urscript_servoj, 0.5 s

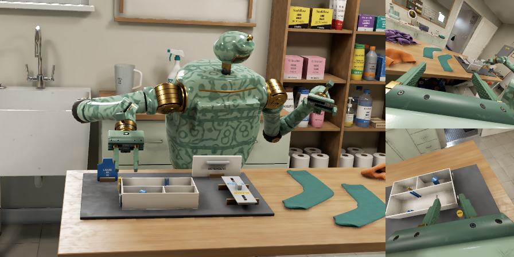R joints 141 104 -115 121 -142 74 19, 512 -533 94, 71 -21 -67, -29 -96 0, 46. L joints -21 20 87 142 -72 91 -55, 283 366 179, 79 -61 -7, -59 -78 19, 110. Torso joints 178. Base. Camera 2038 -1064 652, -87 43 -26, 43 90 5
servoj([2.4626, 1.8164, -2.0019, 2.1138, -2.4702, 1.2929, 0.3271]) # right
rq_move(149) # right
servoj([-0.3667, 0.3571, 1.5258, 2.4749, -1.2591, 1.5918, -0.9583]) # left
rq_move(0) # left
set_torso([0.178])
set_base([0.000, 0.000, 0.0000])

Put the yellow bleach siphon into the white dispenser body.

servoj([2.4413, 1.9977, -1.9024, 2.2292, -2.4524, 1.3830, 0.1843]) # right
servoj([-0.3670, 0.3560, 1.5231, 2.4752, -1.2610, 1.5913, -0.9598]) # left
set_base([0.000, 0.000, 0.0004])
